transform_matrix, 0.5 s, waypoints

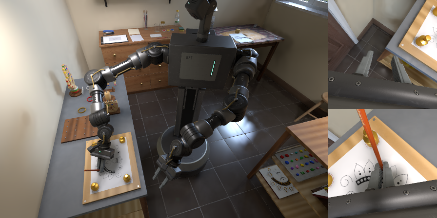R 632 -480 36, 64 -9 -76, -15 -99 0, 5. L 681 -160 100, 42 -42 -80, -71 -70 0, 42. Base. Camera 989 -110 883, -71 -7 -70, -12 99 1
right matrix: 0.754 -0.146 0.640 0.632 -0.113 -0.989 -0.093 -0.480 0.647 -0.002 -0.763 0.036; gripper: 0.005
left matrix: 0.564 -0.711 0.420 0.681 -0.570 -0.703 -0.425 -0.160 0.597 0.000 -0.802 0.100; gripper: 0.042
base: 0.000 0.000 0.000

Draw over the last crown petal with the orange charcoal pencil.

right matrix: 0.756 -0.145 0.638 0.633 -0.112 -0.989 -0.091 -0.492 0.645 -0.002 -0.765 0.040; gripper: 0.000
left matrix: 0.564 -0.711 0.420 0.682 -0.570 -0.703 -0.424 -0.160 0.597 0.000 -0.802 0.099
